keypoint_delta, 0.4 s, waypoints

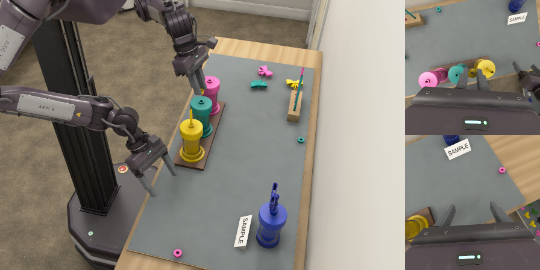R -107 928 734, 46 82 -34, -59 -1 -81, 83. L -3 769 962, 28 94 -17, -52 0 -86, 20. Base. Camera 1823, 0 71 71, 100 -1 0

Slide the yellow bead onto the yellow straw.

R500500501500500500500500500 L477504461501499501496499483 B500501500
